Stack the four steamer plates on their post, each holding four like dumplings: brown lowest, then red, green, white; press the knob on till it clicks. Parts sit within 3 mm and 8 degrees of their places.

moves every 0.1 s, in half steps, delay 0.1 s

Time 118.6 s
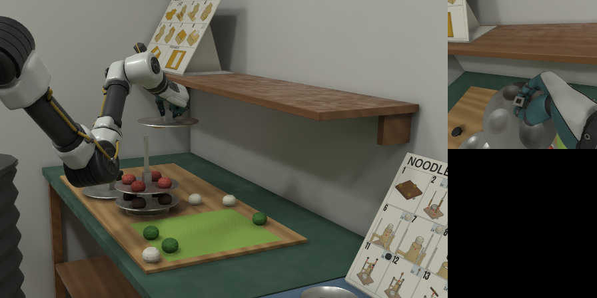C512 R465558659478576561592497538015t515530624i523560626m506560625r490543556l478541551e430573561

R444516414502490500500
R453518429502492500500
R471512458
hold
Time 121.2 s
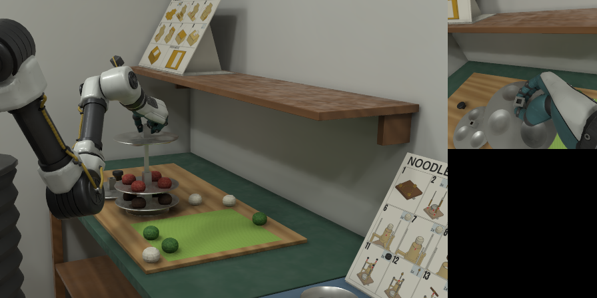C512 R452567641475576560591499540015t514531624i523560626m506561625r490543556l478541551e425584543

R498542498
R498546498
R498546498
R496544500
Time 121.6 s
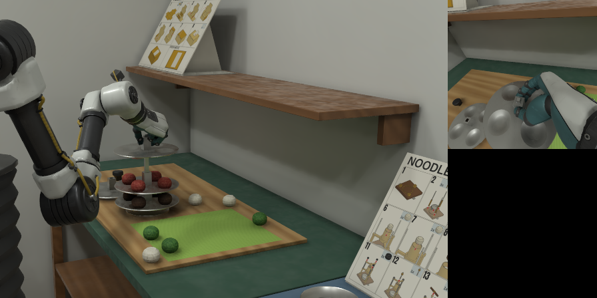C512 R452577641475576560591499540015t515530624i524560626m507561625r490543556l478541551e424586538

R496544500
R498542498
R498534498
R498520500
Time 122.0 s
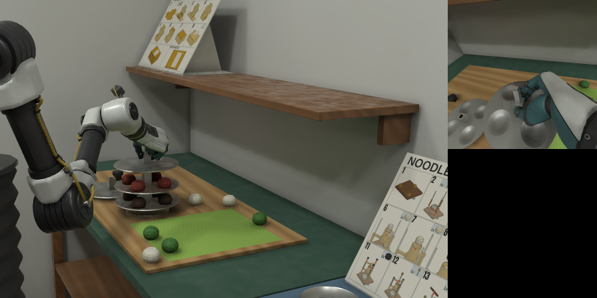C512 R452587641475576560591499540015t515530624i524560626m507561625r490543556l478541551e421588534

R496506500500502500500
hold
Rm498485493
hold
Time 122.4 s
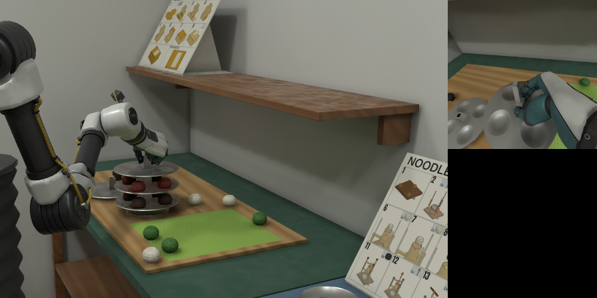C512 R452589641475576560592499540015t515530624i524560626m507561625r490543556l478541551e420589533

hold
hold
R498496498
hold
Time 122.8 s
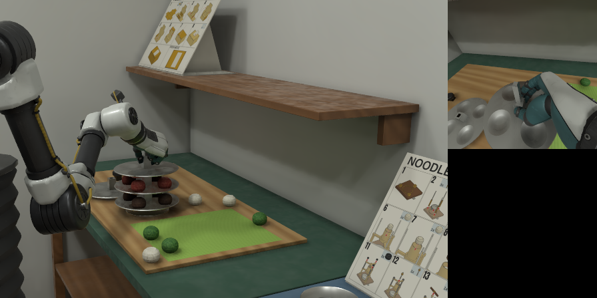C512 R452589641475576560592499540015t515530624i524560626m505561625r490543556l478541551e420589533

hold
hold
hold
R498498498t505527490i497484494m500487494
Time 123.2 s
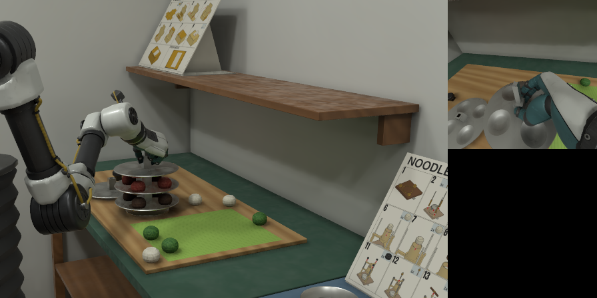C512 R452589641475576560592499540015t515530624i524560626m505561625r490543556l478541551e420589533

R498500498t502513497i499493498m500494498
Rt500499500i500501500m500501500
R498494496t500498500i500502500m500503500
R505476482t500496500i500504500m500504500
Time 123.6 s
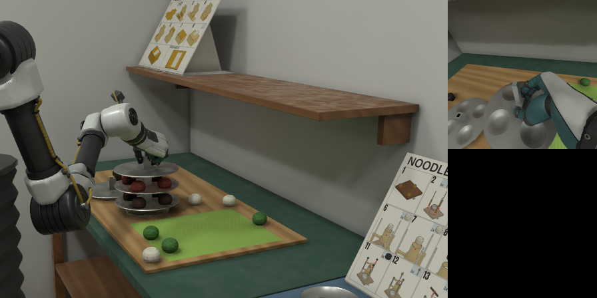C512 R452589641475576560592499540019t515529624i524562626m505562626r490543556l478541551e420589532

R514460463498500498500t500489499i500512499m500512499r500499502l500499501
R522466436492506497500t500484500i500518499m500517500r500498506l501498505
R527484416486512495500t500488500m501513500r500499504l500499504
R528508406477516491500t500494500i500507500r500497504l501499506
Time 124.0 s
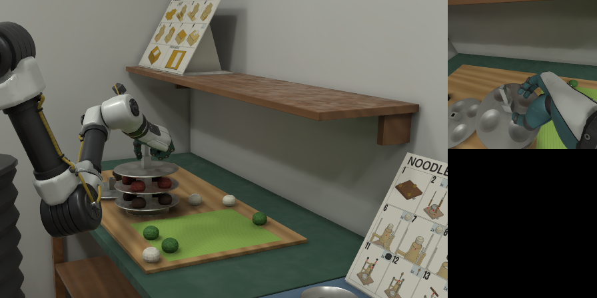C512 R456584631478579558593499537046t515516624i524577625m505577625r490542560l478540554e427588527

R528526402473518490500t500499500r500498504
R528538402469520492500l501499504
R526540404469520492500l500500502
R526542404469520492500r500500502
